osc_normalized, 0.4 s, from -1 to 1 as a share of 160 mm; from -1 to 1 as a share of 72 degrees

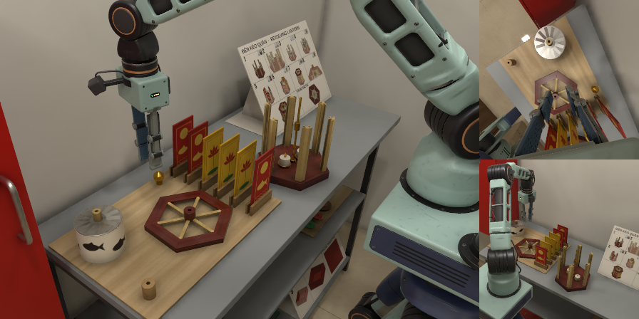R 539 266 1022, -1 -1 -100, 97 -22 0, 34. Base. Camera -48 745 1501, 50 -67 -55, -79 -61 4

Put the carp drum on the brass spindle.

[0.145, 0.533, -0.130, 0.003, 0.004, 0.190, 0.51, 0.000, 0.000, 0.000]
